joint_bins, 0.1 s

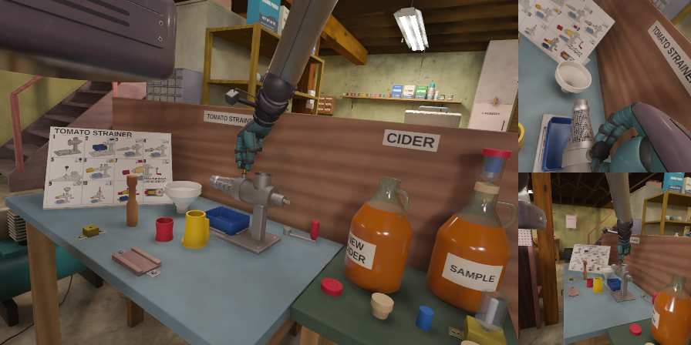R joints 35 73 48 97 139 -13 139, 566 105 968, -1 0 -100, 50 87 -1, 18, tips 15 29 124, 24 62 125, 6 62 125, -10 43 56, -22 42 51. Torso joints 901. Camera -37 -335 1110, 82 53 -21, 56 -82 9

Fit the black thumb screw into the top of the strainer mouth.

128 128 128 128 128 128 128 7 127 126 129 128 128 128 128 128 128 128 128 128 128 128 128 128
